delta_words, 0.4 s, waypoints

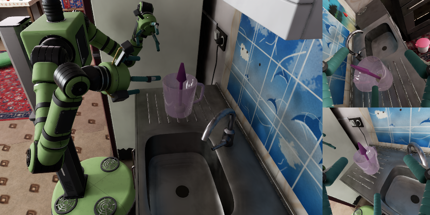R -49 321 598, 67 32 67, 74 -23 -63, 102. L -45 354 954, 15 42 -90, -99 8 -13, 102. Camera 826, 0 59 81, 100 1 0

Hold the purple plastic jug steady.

R right 8 down 8 away 10 tipaway 1 cw 1 tipleft 1 close 13 L right 11 down 5 near 3 tipaway 1 cw 2 tipright 4 close 43
